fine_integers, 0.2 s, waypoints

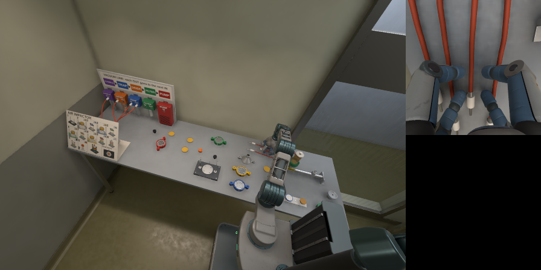R 1 -664 23, 5 -1 -100, 78 62 3, 45, tips 0 -32 157, 32 0 157, 0 32 157, -32 0 157. Base. Camera 378 348 1183, 11 -66 -75, -97 -24 6
144,-66443,2265,13478,27896,221,4474,0,-3177,15735,3206,0,15710,0,3197,15749,-3159,0,15707,0,0,0

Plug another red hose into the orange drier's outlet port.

820,-66764,1990,13684,27796,220,4511,0,-3237,15766,3196,0,15714,0,3188,15754,-3179,0,15709,3,0,4
